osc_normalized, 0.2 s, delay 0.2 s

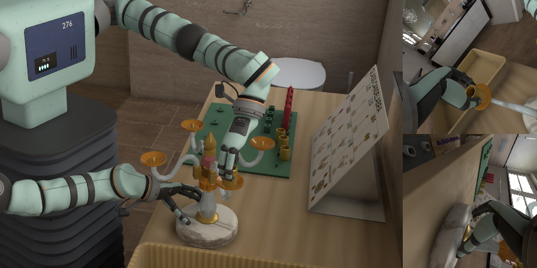R 468 34 36, 80 14 -59, -11 99 8, 79, tips 2 -5 103, 13 88 104, 3 85 105. L 606 -44 247, -3 1 -100, -22 98 2, 23, tips 13 -21 104, 21 -56 105, 5 -56 105. Base. Camera 1036 -834 818, -47 74 -48, 84 55 2

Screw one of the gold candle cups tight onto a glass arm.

[0.000, 0.000, 0.000, 0.000, 0.000, 0.000, -0.94, 0.000, 0.000, 0.000, 0.000, 0.000, 0.000, 0.000, 0.000, 0.000, 0.000, 0.000, 0.000, 0.000, 0.000, 0.000, 0.30, 0.000, 0.013, 0.000, -0.002, -0.012, 0.000, -0.001, -0.015, 0.001, 0.000, 0.000, 0.000]
